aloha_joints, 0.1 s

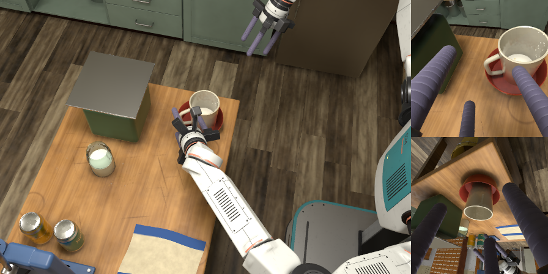R joints 156 68 39 107 98 82 -102, 590 -329 253, 33 34 -88, -88 -22 -41, 80. L joints 110 34 67 89 132 26 -44, 750 -42 192, 39 -77 -50, -90 -44 -1, 80. Torso joints 686. Camera 586 601 1241, 7 -50 -86, -98 -21 4
[1.916, 0.588, 1.167, 1.546, 2.298, 0.462, -0.764, 0.69, 2.727, 1.192, 0.675, 1.873, 1.704, 1.424, -1.776, 0.69, 0.686]

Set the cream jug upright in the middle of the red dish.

[1.918, 0.589, 1.167, 1.547, 2.297, 0.463, -0.763, 0.69, 2.728, 1.193, 0.675, 1.874, 1.703, 1.424, -1.775, 0.69, 0.686]
